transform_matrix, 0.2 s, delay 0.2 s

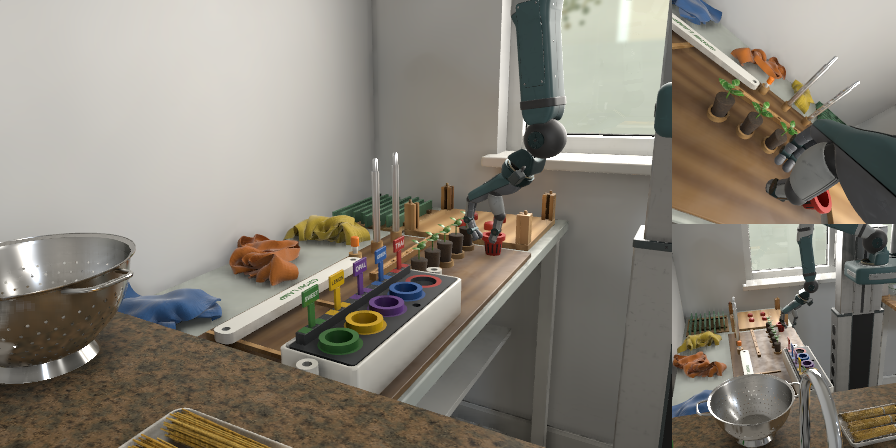R -12 -407 94, 0 0 -100, -21 -98 0, 22, tips 15 28 125, 21 65 125, 4 65 126. Base. Camera 1069 -27 427, -79 -56 -26, -57 82 -4
matrix: 0.978 -0.209 -0.001 -0.012 -0.209 -0.978 -0.001 -0.407 -0.001 0.001 -1.000 0.094; gripper: 0.022; thumb: 0.015 0.028 0.125; index: 0.021 0.065 0.125; middle: 0.004 0.065 0.126
base: 0.000 0.000 0.000

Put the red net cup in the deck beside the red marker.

matrix: 0.978 -0.207 0.002 -0.011 -0.207 -0.978 -0.002 -0.407 0.002 0.001 -1.000 0.094; index: 0.022 0.065 0.125
base: -0.095 0.000 0.000
